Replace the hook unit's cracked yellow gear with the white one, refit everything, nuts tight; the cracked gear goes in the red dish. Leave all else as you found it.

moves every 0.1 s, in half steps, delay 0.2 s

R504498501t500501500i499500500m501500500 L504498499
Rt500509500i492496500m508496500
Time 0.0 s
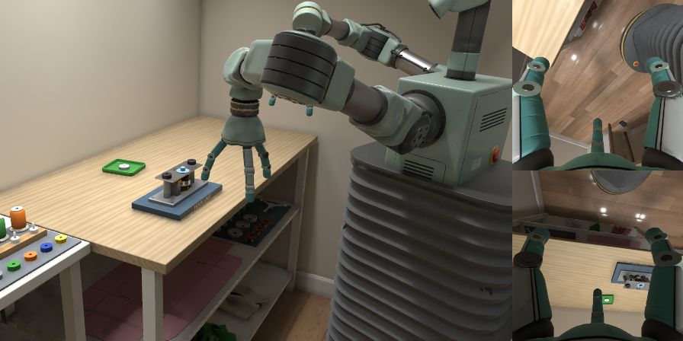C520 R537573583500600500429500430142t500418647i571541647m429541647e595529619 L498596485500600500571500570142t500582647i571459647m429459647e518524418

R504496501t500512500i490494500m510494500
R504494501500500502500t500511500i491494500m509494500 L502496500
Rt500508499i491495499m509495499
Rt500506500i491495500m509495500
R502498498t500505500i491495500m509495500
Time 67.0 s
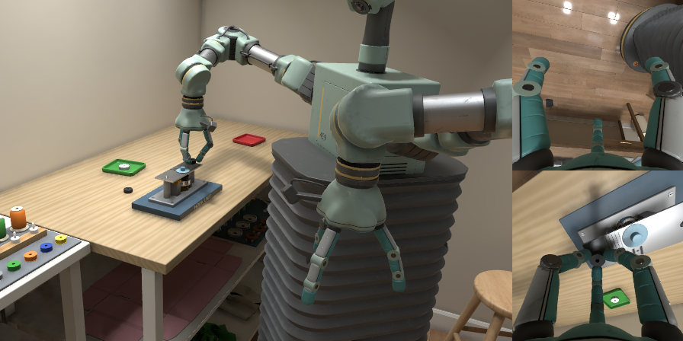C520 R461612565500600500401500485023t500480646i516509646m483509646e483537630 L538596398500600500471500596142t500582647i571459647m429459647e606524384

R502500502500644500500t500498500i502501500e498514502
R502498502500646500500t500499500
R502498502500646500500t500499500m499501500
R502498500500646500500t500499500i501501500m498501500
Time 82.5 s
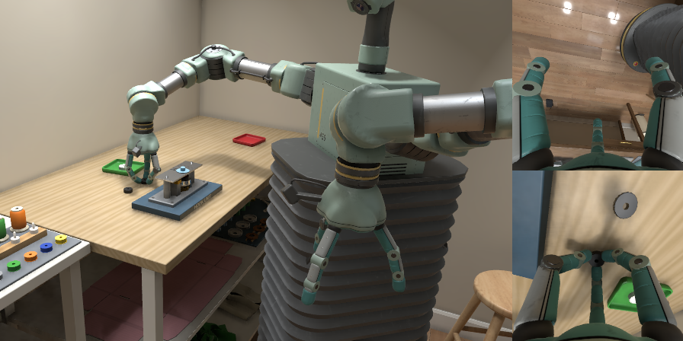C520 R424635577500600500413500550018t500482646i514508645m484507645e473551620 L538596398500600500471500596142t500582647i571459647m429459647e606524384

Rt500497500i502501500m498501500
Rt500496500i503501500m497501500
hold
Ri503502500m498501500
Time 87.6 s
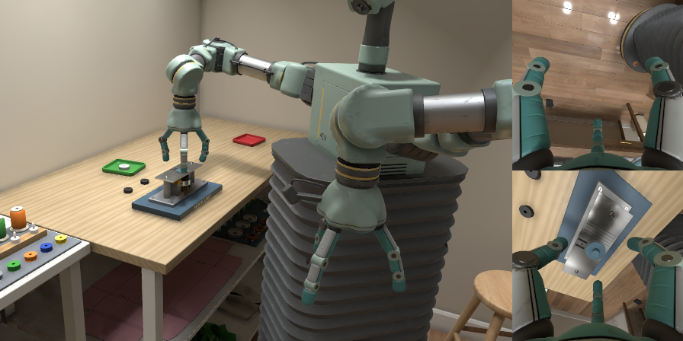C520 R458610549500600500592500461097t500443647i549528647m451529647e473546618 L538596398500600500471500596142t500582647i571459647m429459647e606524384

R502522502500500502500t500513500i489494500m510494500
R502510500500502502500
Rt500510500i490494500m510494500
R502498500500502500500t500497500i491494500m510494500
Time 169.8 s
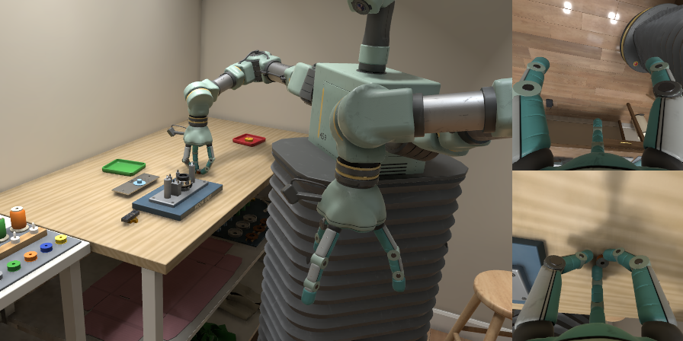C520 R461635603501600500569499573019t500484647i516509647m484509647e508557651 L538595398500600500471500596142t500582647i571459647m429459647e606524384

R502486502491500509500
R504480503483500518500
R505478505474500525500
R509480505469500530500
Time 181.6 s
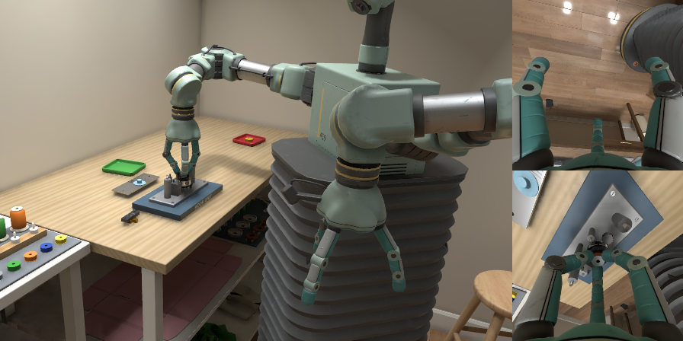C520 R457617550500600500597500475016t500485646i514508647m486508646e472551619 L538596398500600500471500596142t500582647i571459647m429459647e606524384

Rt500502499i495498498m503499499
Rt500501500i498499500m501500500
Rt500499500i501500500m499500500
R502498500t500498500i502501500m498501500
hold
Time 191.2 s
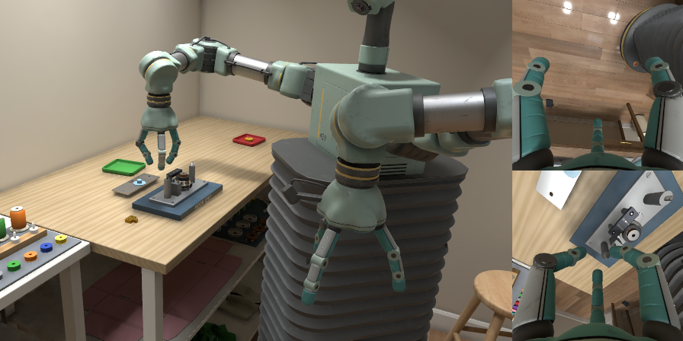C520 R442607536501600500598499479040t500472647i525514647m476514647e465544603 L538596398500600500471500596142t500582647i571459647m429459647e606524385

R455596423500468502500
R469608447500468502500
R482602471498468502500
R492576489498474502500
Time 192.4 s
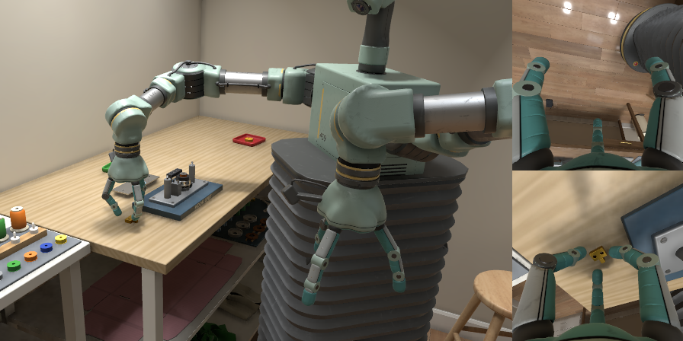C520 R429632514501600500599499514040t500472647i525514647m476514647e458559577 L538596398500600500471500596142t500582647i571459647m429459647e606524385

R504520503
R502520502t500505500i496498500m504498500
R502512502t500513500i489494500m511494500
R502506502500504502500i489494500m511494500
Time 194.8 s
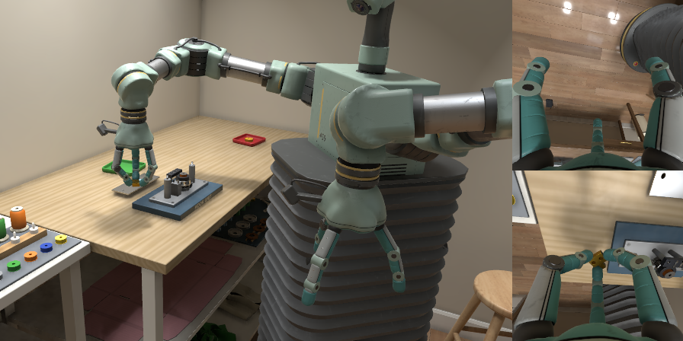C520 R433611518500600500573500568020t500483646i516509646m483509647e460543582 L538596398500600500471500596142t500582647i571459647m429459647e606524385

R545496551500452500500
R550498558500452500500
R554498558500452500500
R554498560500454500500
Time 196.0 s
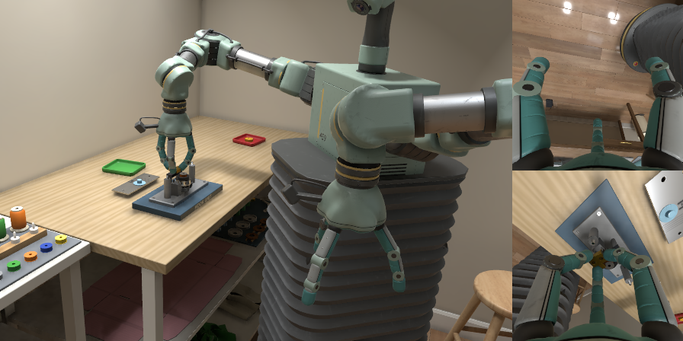C520 R453610540500600500502500600020t500483646i516509646m483509647e468539608 L538596398500600500471500596142t500582647i571459647m429459647e606524385

hold
R501514504
R501530504
R501538504500498500500
R500532502
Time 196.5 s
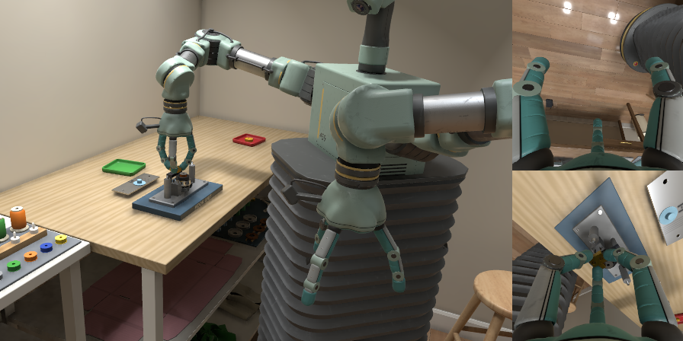C520 R453610540500600500499500600020t500483646i516509646m483509647e468539608 L538596398500600500471500596142t500582647i571459647m429459647e606524385

R502526502
R502522502
hold
hold
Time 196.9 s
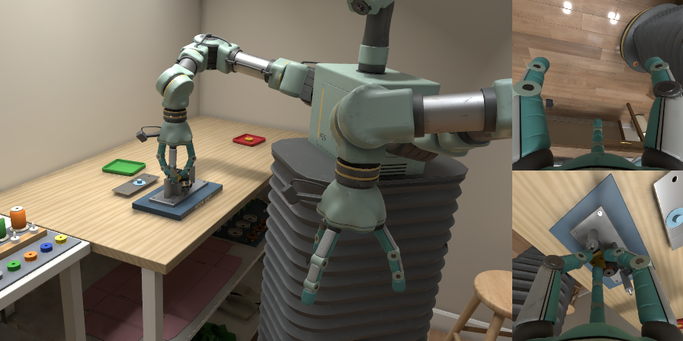C520 R453616541500600501498500600020t500483646i516509646m483509647e468542608 L538596398500600500471500596142t500582647i571459647m429459647e606524385

R502500502
hold
hold
Ri497499498
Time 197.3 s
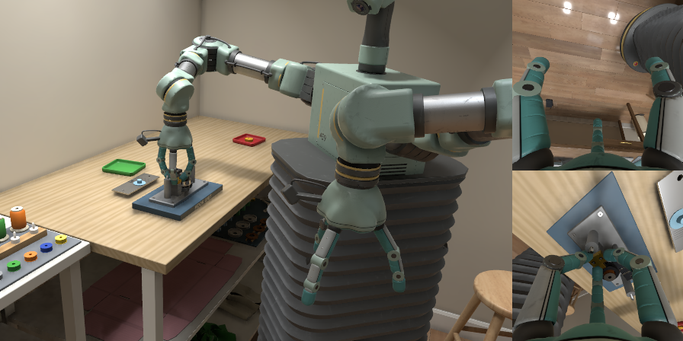C520 R453618541500600500498500600020t500483646i516509646m483509647e467544608 L538596398500600500471500596142t500582647i571459647m429459647e606524385

Rt500501500i499499500m502499499
Rt500499500i501500500m499500500
Rt500498500i501501500m498501500
Rt500498500i502502500m498501500
hold
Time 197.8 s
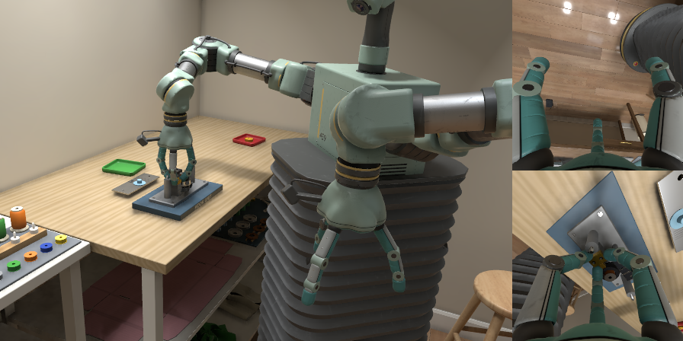C520 R453619541500600500498500600021t500483646i517509647m483510647e467544608 L538596398500600500471500596142t500582647i571459647m429459647e606524385

Rt500499500i501501500
R502496500t500497500i502501500m497502500
R502496498
R502480498
R502462500t500498500m500501500
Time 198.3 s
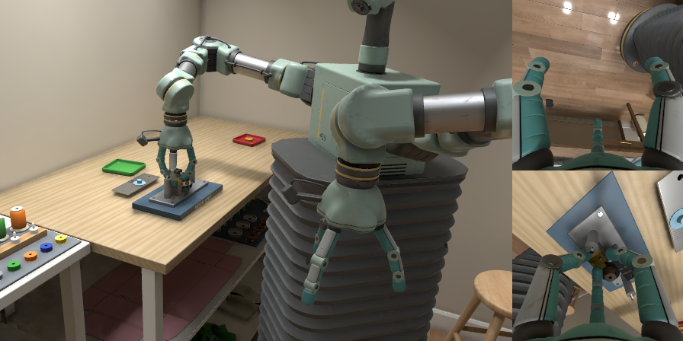C520 R453618541500600500498500600026t500480646i519511647m480511647e467544608 L538596398500600500471500596142t500582647i571459647m429459647e606524385

R500446502500504500500t500490500i508505500m493504500
R497442506500510500500t500482500i515509500m486508500
R479450521500522500500t500475500i522512500m479512500
R455464544500534500500t500474500i524514500m477513500
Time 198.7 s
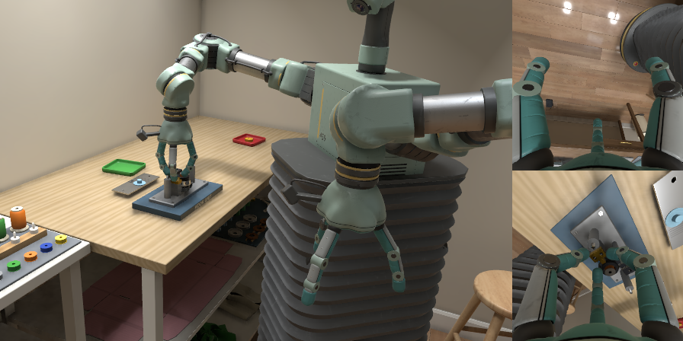C520 R453614540500600500499500600033t500476646i521512647m478513647e468541608 L538596398500600500471500596142t500582647i571459647m429459647e606524385

R427478568500544500500i517510500
R409490586500548500500t500490500
R399504595500550500500
R399520595500550502500
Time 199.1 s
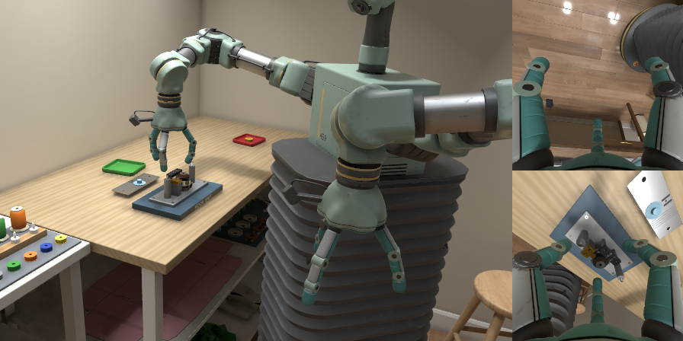C520 R447607546500600501515499599089t500447647i546526647m454526647e470538612 L538596398500600500471500596142t500582647i571459647m429459647e606524385

R413550584500550500500
R427580568500548502500
R451596547500548502500
R474594529502550502500
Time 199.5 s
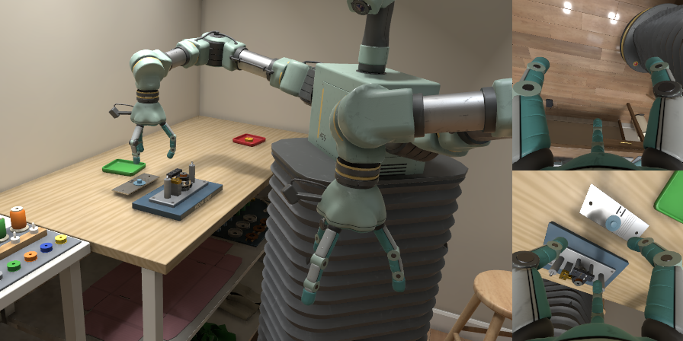C520 R430610561501600500543500590097t500443647i549528647m451528647e472542617 L538596398500600500471500596142t500582647i571459647m429459647e606524385

R490566513502570502500
R499536504502598500500
R502510500500622502500
R502500500500636502500e500510500
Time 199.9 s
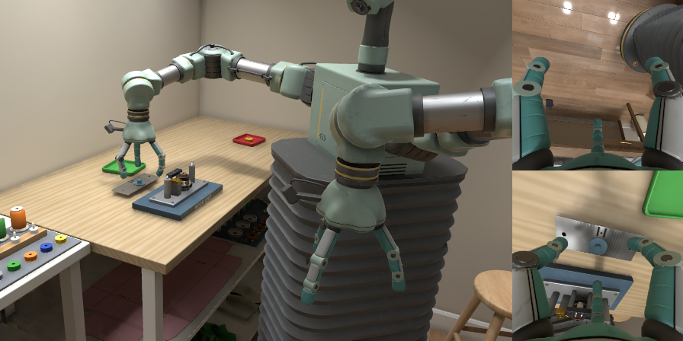C520 R424625567501600500568499573097t500443647i549528647m451528647e471551617 L538596398500600500471500596142t500582647i571459647m429459647e606524385

R502498500500640502500
R502498502500638500500
R502496500500608500500
R502498502500564500500
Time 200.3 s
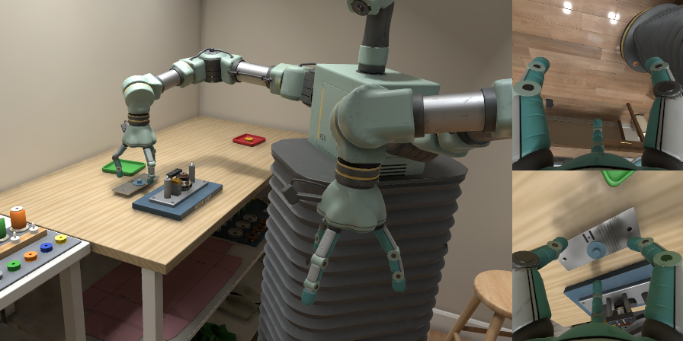C520 R424627567500600500600500508097t500443647i549528647m451528647e471553617 L538596398500600500471500596142t500582647i571459647m429459647e606524385

hold
hold
hold
R502516500
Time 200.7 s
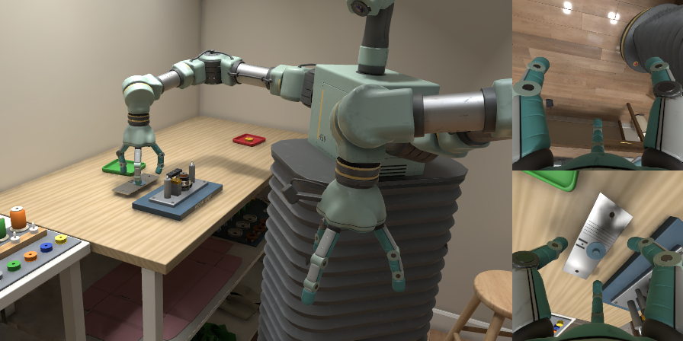C520 R424627567500600500592500461097t500443647i549528647m451528647e471555617 L538596398500600500471500596142t500582647i571459647m429459647e606524385

R504532501500498500500
R504542499500496500500
R502536500t500505500i497498500m503499500
R502522500500500500500t500513500i490494500m510495500
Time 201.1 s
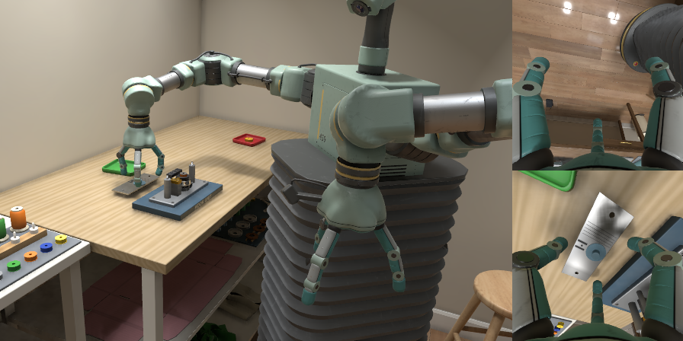C520 R424629567500600500592500461097t500443647i549528647m451528647e471556617 L538596398500600500471500596142t500582647i571459647m429459647e606524385

hold
R502500500500504500500t500510500i490494500m510494500
R502498500t500496500i490494500
Rt500504499i495496499m505496499
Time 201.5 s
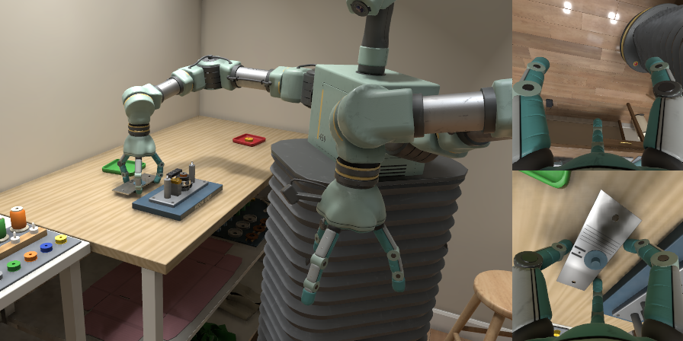C520 R424635567500600500592500462081t500453647i542525647m458525647e471559617 L538596398500600500471500596142t500582647i571459647m429459647e606524385

Rt500511498i492494498m510493498
Rt500519497i490492497m513491497
Rm511490497
Rt500520497i489488497m511488497
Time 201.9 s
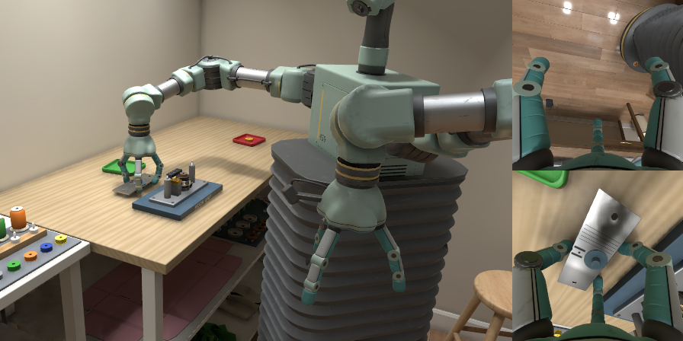C520 R424635567500600500592500461073t500452647i536522647m463523647e471559617 L538596398500600500471500596142t500582647i571459647m429459647e606524385

R502496500t500518497m508487497
R502480500i492487497m507487497
R502460500
R504426501i494486497m506486497
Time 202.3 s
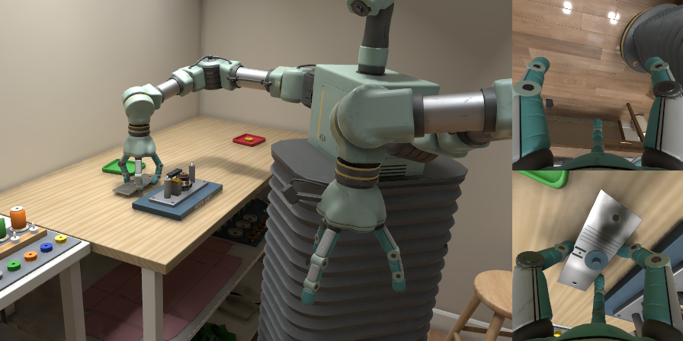C520 R424635567500600500592500461066t500453647i532522646m468522646e471559617 L538596398500600500471500596142t500582647i571459647m429459647e606524385

R506396499
R519376493i496486497m505486497
R533372485
R557392472i496486497m504486497
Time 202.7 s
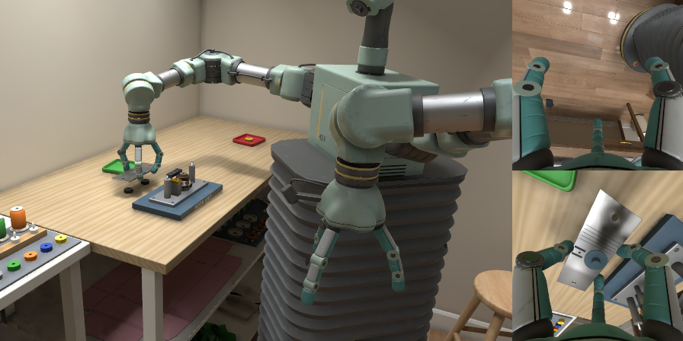C520 R424623567500600500592500461066t500453647i532521646m468521646e471554617 L538596398500600500471500596142t500582647i571459647m429459647e606524385

R578420461500502500500
R598456452i497486498m503486498
R611480445
R615500444
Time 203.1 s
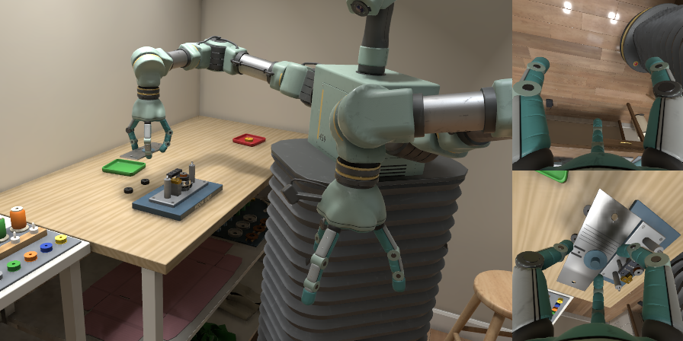C520 R434606562500600500592500460067t500452647i532520646m468520646e474545619 L538596398500600500471500596142t500582647i571459647m429459647e606524385

R613512444
R589524456
R561530470
R532530487
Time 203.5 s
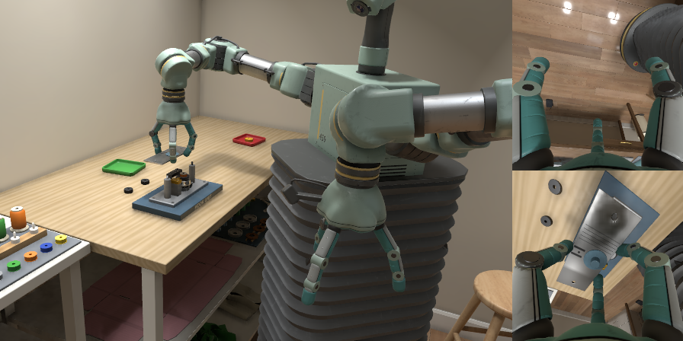C520 R452606552500600500592500460067t500452647i533520646m467520646e474545620 L538596398500600500471500596142t500582647i571459647m429459647e606524385

R515524494
R506514499
hold
hold
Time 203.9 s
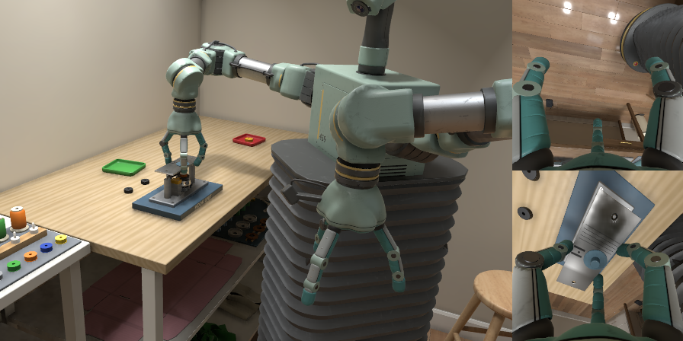C520 R458612549500600500592500460067t500452647i533520646m467520646e472548618 L538596398500600500471500596142t500582647i571459647m429459647e606524385

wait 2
R504498503
R504500501
R504502501
R502506500
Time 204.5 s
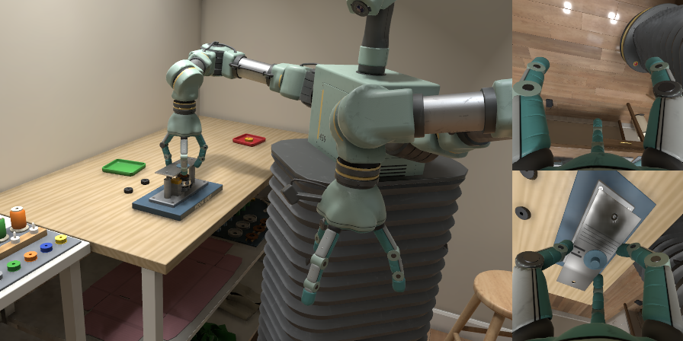C520 R458612549500600500592500460067t500452647i533520646m467520646e472549618 L538596398500600500471500596142t500582647i571459647m429459647e606524385

R502508502
R502512502
R502512502
R502510502
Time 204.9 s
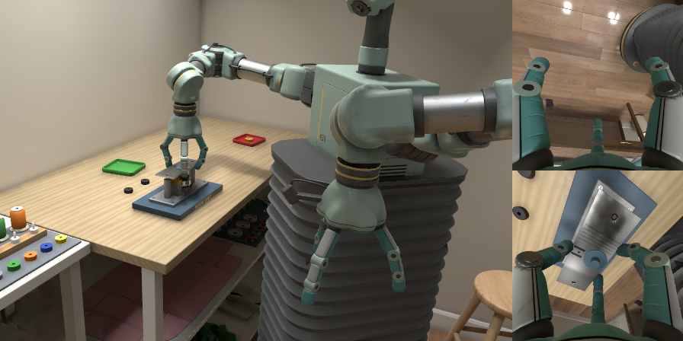C520 R458614549500600500592500460067t500452647i533520646m467520646e472550618 L538596398500600500471500596142t500582647i571459647m429459647e606524385

hold
hold
R502496500
hold
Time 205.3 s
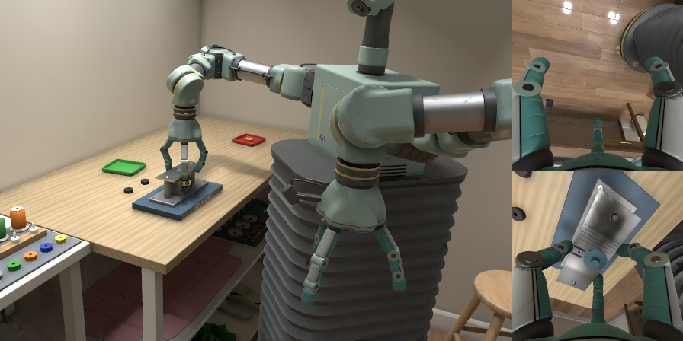C520 R458616549500600500592500460067t500452647i533520646m467520646e472551618 L538596398500600500471500596142t500582647i571459647m429459647e606524385

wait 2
R502498502t500515498i496494499m504494499
Rt500505500i499497500m501497500
Rt500499500i501500500m499500500
Rt500497500i502500500m498500500
Rt500497500i504501500m497501500
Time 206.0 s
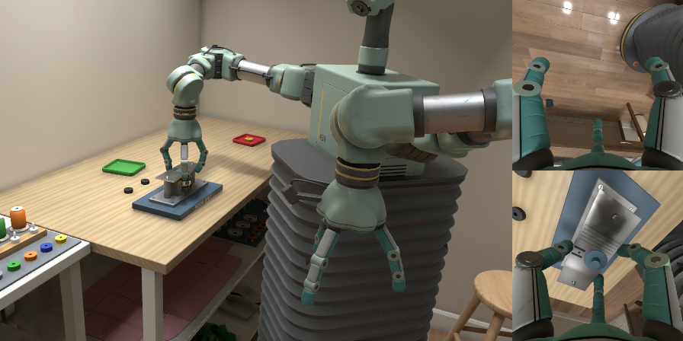C520 R458616549500600500592500460068t500452647i532521646m467521646e472551618 L538596398500600500471500596142t500582647i571459647m429459647e606524385

Rt500496500i504501500m496501500
Rt500496500i510504500m490504500
Rt500499499m492503500
Rt500499499i508504500m492503500
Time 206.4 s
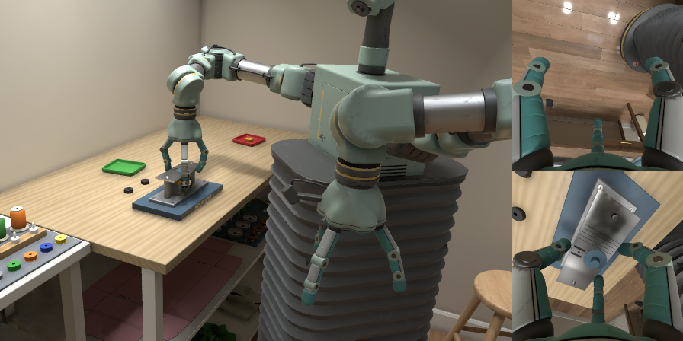C520 R458616549500600500592500460075t500447647i536522646m464523646e472551618 L538596398500600500471500596142t500582647i571459647m429459647e606524385

R502496500t500498500i508504500m492504500
R502492500m494503500
R502476500
R502460502t500505500i496497500m504497500
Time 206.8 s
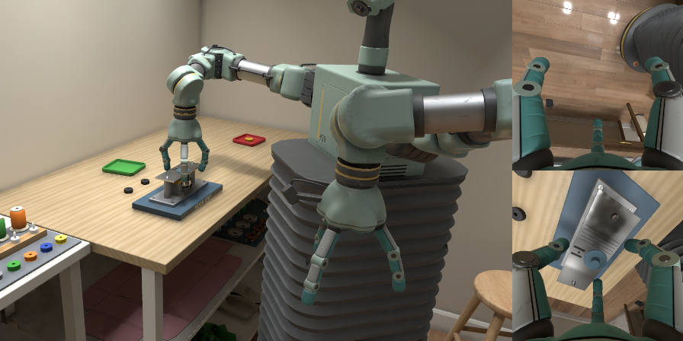C520 R458616549500600500592500460091t500445647i546527647m454527646e472551618 L538596398500600500471500596142t500582647i571459647m429459647e606524385

R497448506498494500500t500512500i490494500m511494500
R490450513498486500500t500512500i490494500m511494500e508464503
R467460530500474500500t500511500i490494500m510494500e514466516
R442474550500464500500t500512500i490494500m510494500e517476521
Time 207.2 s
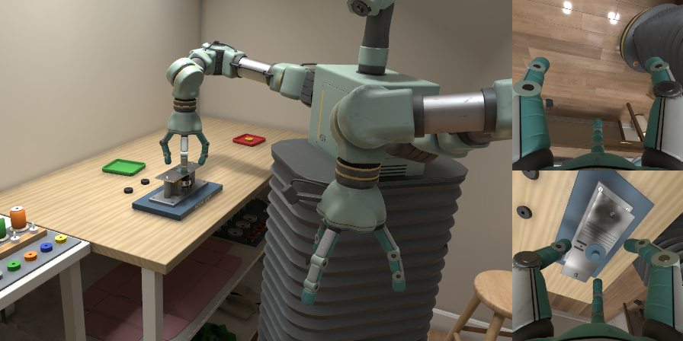C520 R458610550500600500592500461081t500451647i542525647m458524646e472548618 L538596398500600500471500596142t500582647i571459647m429459647e606524385

R419486569500456500500t500512500i490494500m510494500
R405492581500452500500t500513500i489494500m510494500
R398496588500452500500t500503499i498499499m502499499
R398504588500452502500t500507498i492495498m507496498
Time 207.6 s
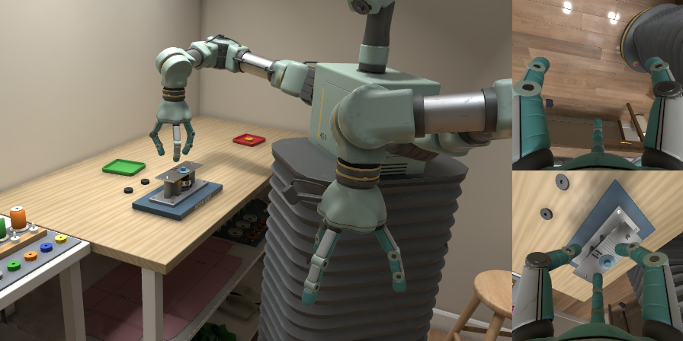C520 R448606557501600500598499481054t500466647i531518647m470518647e475544622 L538596398500600500471500596142t500582647i571459647m429459647e606524384

R407530582500452502500t500503500i496497500m504498500
R421560569502452502500t500506499i494496499m506497499
R442594552502452502500t500501501i500500501m500500501
R463610535502452502500t500503499i497498499m503498499
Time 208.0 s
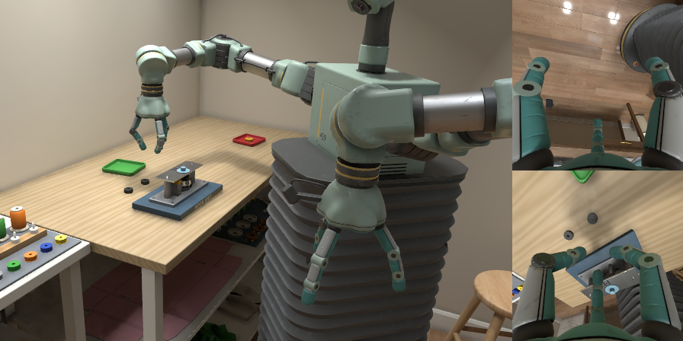C520 R431608571501600499600499509039t500473646i524514646m476514646e477544625 L538596398500600500471500596142t500582647i571459647m429459647e606524384

R481608519500452502500t500507498i491495497m508495497
R493588509500446502500t500499501i500500501m500500501
R500554502500422500500t500497501
R502524500500392500500i505503502
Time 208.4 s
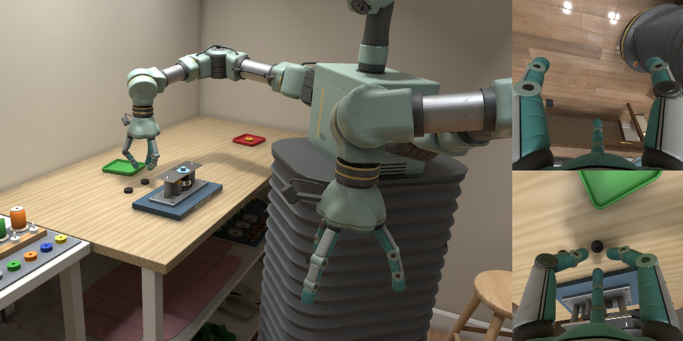C520 R424626577501600500593499536028t500478645i519511645m481511644e476551624 L538596398500600500471500596142t500582647i571459647m429459647e606524384

R502504500500370500500
R502498502500360502500
R502498500500358502500
R502498500500356500500e495482491
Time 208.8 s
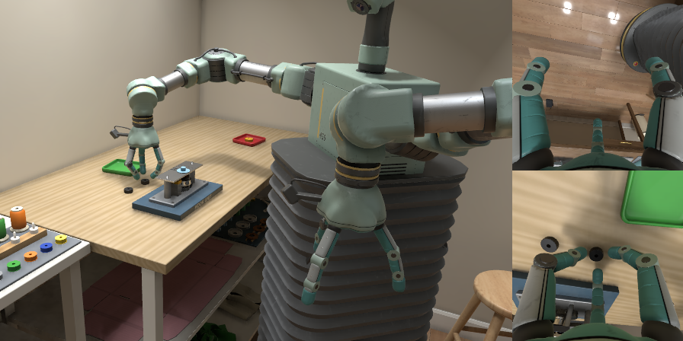C520 R424631577501600500556499583037t500473646i523513647m477513647e475554622 L538596398500600500471500596142t500582647i571459647m429459647e606524385

R502498500500356498500
R500496500500356500500
R502498500500356500500
R502496500500364500500
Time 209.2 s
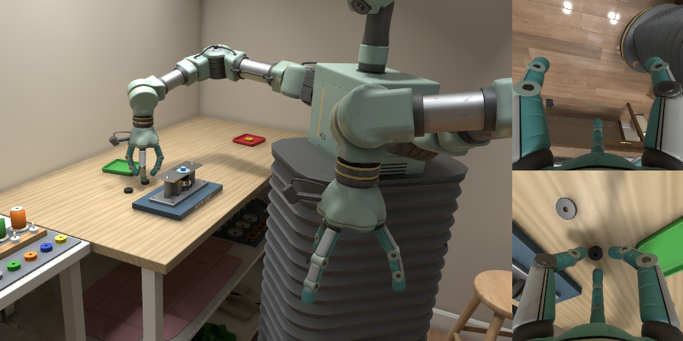C520 R424631577500600501477499597037t500473646i524513647m477513647e474551622 L538595398500600500471500596142t500582647i571459647m429459647e606523385

R502498500500402500500
hold
R502498502
hold
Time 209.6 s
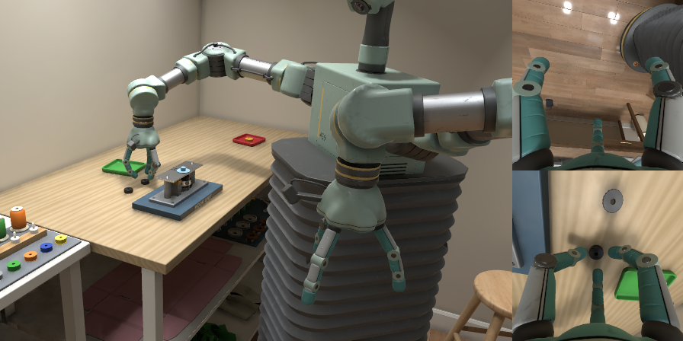C520 R424631577500600500419500559037t500473646i524513647m477513647e474549621 L538596398500600500471500596142t500582647i571459647m429459647e606524384

hold
hold
R504500499
R505506497
R505512497500502500500
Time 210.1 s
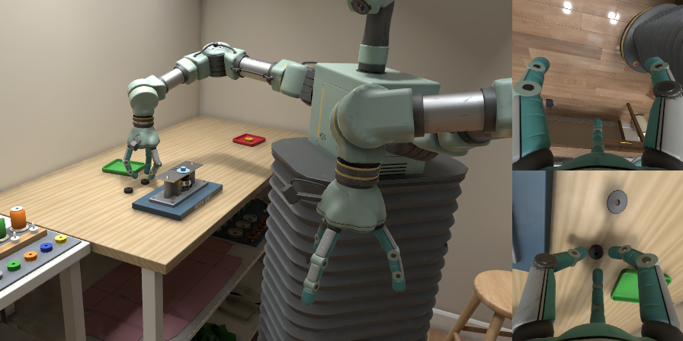C520 R424631577500600500417500556037t500473646i524513647m477513647e474549621 L538596398500600500471500596142t500582647i571459647m429459647e606524384

R504516499
R504518501
R504518503500502500500t500504500i496498500m504498500
R502512502500500500500t500512500i490494500m510494500
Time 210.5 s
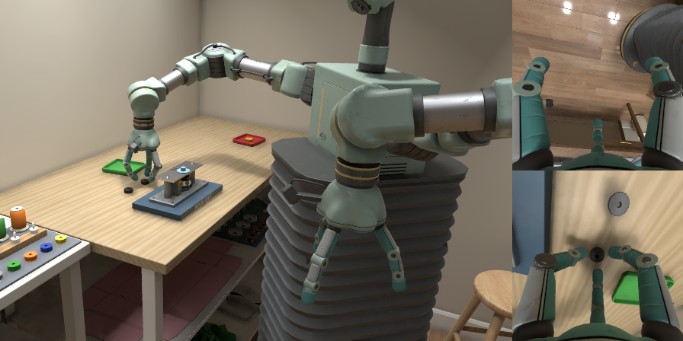C520 R425633577500600500418499557037t500473646i524513647m477513647e474550621 L538596398500600500471500596142t500582647i571459647m429459647e606524384

R502504502500498500500i490494500m510494500
R502500500t500512500i489494500m511494500
R502498500t500502499i496498498m504497498
Rt500506496i490494494m510494494
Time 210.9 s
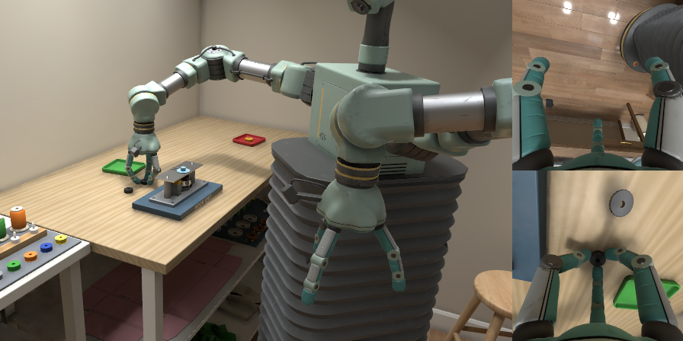C520 R425635577500600500418500557021t500482647i517509647m484510647e474551621 L538596398500600500471500596142t500582647i571459647m429459647e606524384

Rt500511493i484491489m516491489
Rt500512493
hold
R502486500500498500500m514493492
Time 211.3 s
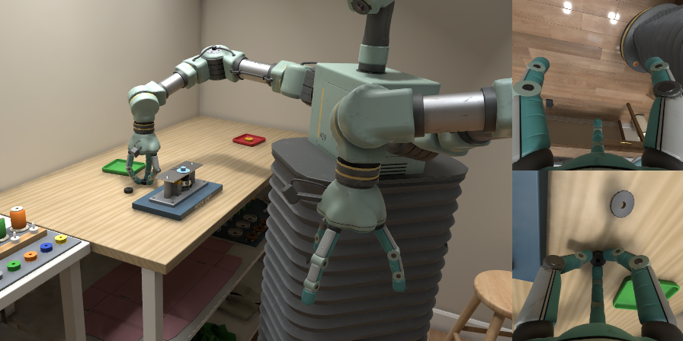C520 R425636577500600501417500556018t500483646i516508647m485508646e474551621 L538596398500600500471500596142t500582647i571459647m429459647e606524384

R502468500500494500500
R508440499500486500500
R517412496500474500500
R536396491500464500500
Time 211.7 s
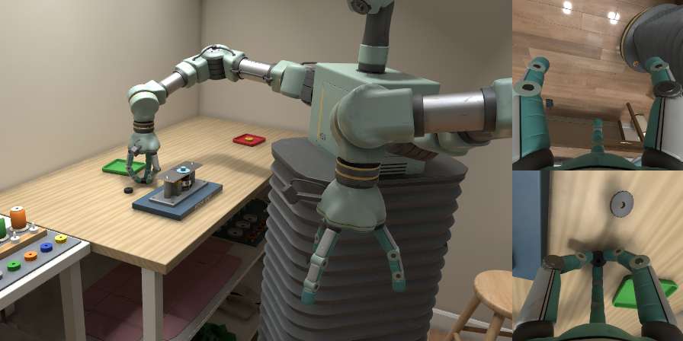C520 R425634577500600501417500555018t500484646i516509646m486508646e474551621 L538596398500600500471500596142t500582647i571459647m429459647e606524384

R559392484500458500500
R582406476500456500500
R601424470500456500500
R612446466500456498500
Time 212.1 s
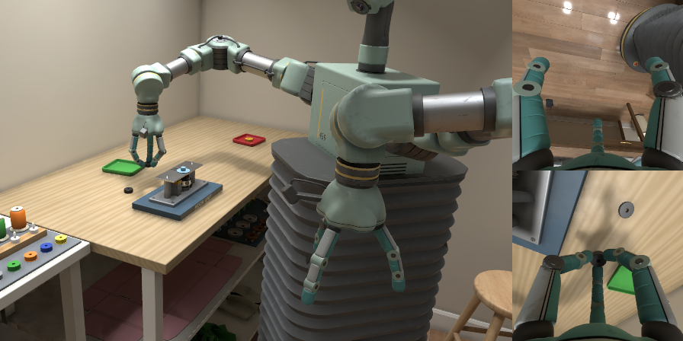C520 R429619575500600500408499540018t500484646i516509646m486508646e477543624 L538596398500600500471500596142t500582647i571459647m429459647e606524384

R620462465500456498500
R614476466500456498500e518482515
R601486470498456498500e513484508
R576498479498456498500e506488501
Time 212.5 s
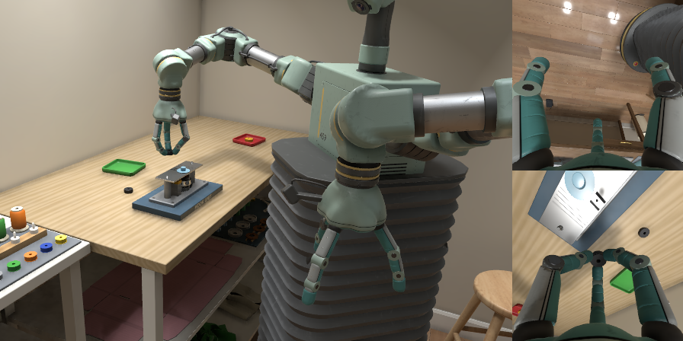C520 R447608570499600501401499515018t500484646i516509646m486508646e483537629 L538596398500600500471500596142t500582647i571459647m429459647e606523384

R546514489500456498500e500502502
R521520495500464500500e494508497
R506516499500478500500
hold
